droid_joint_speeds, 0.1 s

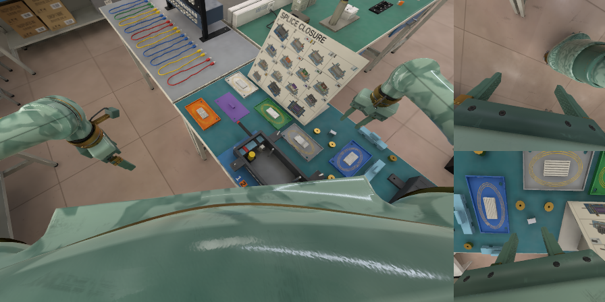R joints 16 66 -15 89 100 -105 -97, 394 -522 123, 1 0 -100, 70 72 1, 48. L joints 48 73 -65 127 98 -97 32, 331 326 145, 0 -1 -100, -76 -65 0, 110. Torso joints 401. Base. Camera 104 -6 614, 40 -4 -92, -10 -99 0

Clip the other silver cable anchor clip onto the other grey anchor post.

[-0.01, -0.22, -0.07, -0.20, -0.28, 0.17, -0.22, 0.56, 0.00, 0.00, 0.00, 0.00, 0.00, 0.00, 0.00, 0.00, 0.000, 0.000, 0.000, 0.00]
